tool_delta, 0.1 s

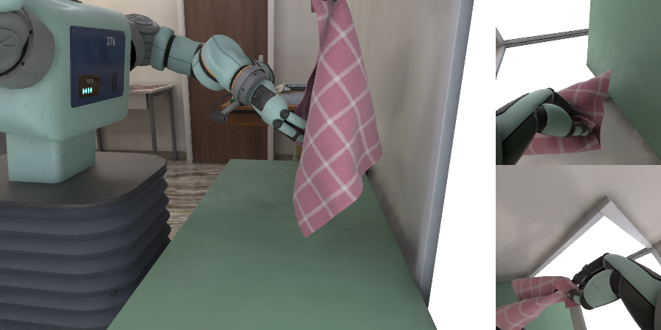R 103 -72 526, 0 100 0, 51 0 -86, 0, tips 12 35 103, 18 47 105, 3 47 105. L 95 135 581, 79 60 11, -14 0 99, 0, tips 11 -34 106, 18 -43 106, 2 -40 106. Base. Camera 297, 0 29 96, 100 1 0

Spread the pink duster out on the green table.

R502509504500500500500t502511496i499490496m500497498 L505497482502505501500t504476490i498516493m502508496 B500500500
